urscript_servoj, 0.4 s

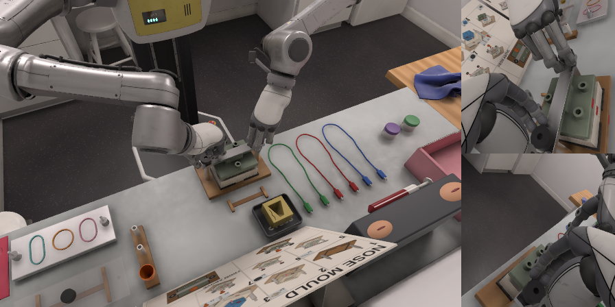R joints 86 53 -82 101 126 -55 -54, 592 -72 117, -1 1 -100, -30 95 1, 34, tips 14 25 134, 26 76 136, 6 75 136, -11 43 71. L joints 86 61 -94 125 57 -42 51, 590 80 116, -1 1 -100, -68 74 2, 34, tips 14 -26 134, 26 -76 136, 7 -76 136, -11 -43 71. Torso joints 676. Base. Camera 1002 -201 716, -53 26 -81, 42 91 1
servoj([1.5024, 0.9185, -1.4266, 1.7583, 2.1950, -0.9675, -0.9480]) # right
rq_move(171) # right
set_thumb([0.014, 0.025, 0.134]) # right
set_index([0.026, 0.076, 0.136]) # right
set_middle([0.006, 0.075, 0.136]) # right
set_ring([-0.011, 0.043, 0.071]) # right
servoj([1.5058, 1.0596, -1.6418, 2.1800, 0.9987, -0.7286, 0.8908]) # left
rq_move(171) # left
set_thumb([0.014, -0.026, 0.134]) # left
set_index([0.026, -0.076, 0.136]) # left
set_middle([0.007, -0.076, 0.136]) # left
set_ring([-0.011, -0.043, 0.071]) # left
set_torso([0.676])
set_base([0.000, 0.000, 0.0000])

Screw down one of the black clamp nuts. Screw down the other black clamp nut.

servoj([1.4949, 0.6689, -1.3196, 1.4248, 2.2704, -1.5901, -1.6479]) # right
rq_move(174) # right
set_thumb([0.014, 0.026, 0.134]) # right
set_index([0.026, 0.075, 0.136]) # right
set_middle([0.007, 0.074, 0.136]) # right
set_ring([-0.011, 0.043, 0.072]) # right
servoj([1.4489, 0.8990, -1.5577, 2.2557, 0.7786, -1.4079, 1.8122]) # left
rq_move(174) # left
set_thumb([0.015, -0.026, 0.134]) # left
set_index([0.026, -0.074, 0.135]) # left
set_middle([0.007, -0.075, 0.135]) # left
set_ring([-0.011, -0.044, 0.071]) # left
